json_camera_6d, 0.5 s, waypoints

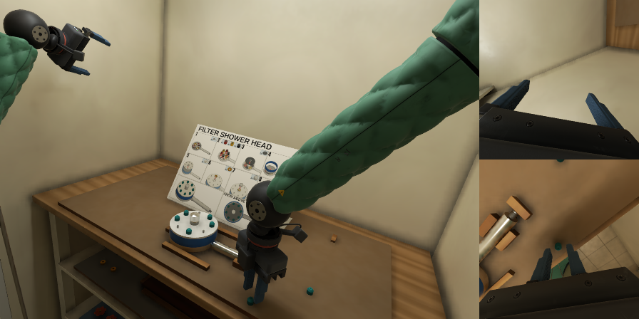R 30 280 559, -13 94 31, 52 33 -78, 29. L -462 -327 836, 25 -6 97, -67 71 22, 110. Base. Camera 486, 12 -94 -32
{"right": {"position": [0.030, 0.280, 0.559], "rotation": [0.843, -0.067, 0.535, 0.524, 0.332, -0.784], "gripper": 0.029}, "left": {"position": [-0.462, -0.327, 0.836], "rotation": [0.694, 0.706, -0.138, -0.673, 0.705, 0.222], "gripper": 0.110}, "base": [0.000, 0.000, 0.000]}

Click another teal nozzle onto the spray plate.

{"right": {"position": [0.027, 0.296, 0.565], "rotation": [0.843, -0.067, 0.534, 0.524, 0.332, -0.784], "gripper": 0.029}, "left": {"position": [-0.462, -0.327, 0.837], "rotation": [0.694, 0.706, -0.139, -0.674, 0.705, 0.221], "gripper": 0.110}, "base": [0.000, 0.000, 0.000]}
